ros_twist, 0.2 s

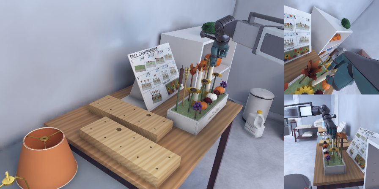R 353 -610 251, 1 0 -100, -14 -99 0, 11, tips 15 34 122, 24 62 122, 6 58 123, -8 31 74, -17 31 66. Base. Camera 509 574 579, 14 -89 -42, -98 -19 9

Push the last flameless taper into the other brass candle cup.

twist: {linear: {x: 0.000, y: 0.000, z: 0.000}, angular: {x: 0.00, y: 0.00, z: 0.00}}
gripper: {position: 0.008}
thumb: {thumb_x: 0.000, thumb_y: 0.000, thumb_z: 0.000}
index: {index_x: 0.000, index_y: 0.000, index_z: 0.000}
middle: {middle_x: 0.000, middle_y: 0.000, middle_z: 0.000}
ring: {ring_x: 0.000, ring_y: 0.000, ring_z: 0.000}
little: {little_x: 0.000, little_y: 0.000, little_z: 0.000}
cmd_vel: {linear: {x: 0.000, y: 0.000}, angular: {z: 0.00}}
